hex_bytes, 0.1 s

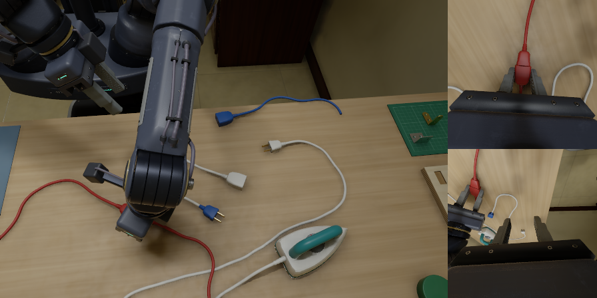R -169 455 373, 44 90 -5, -11 10 99, 45. L -124 602 205, -26 96 11, 38 0 92, 29. Camera 1400, 5 86 51, 100 -5 0

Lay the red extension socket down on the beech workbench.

8008008008008008009838008008008008008008B4
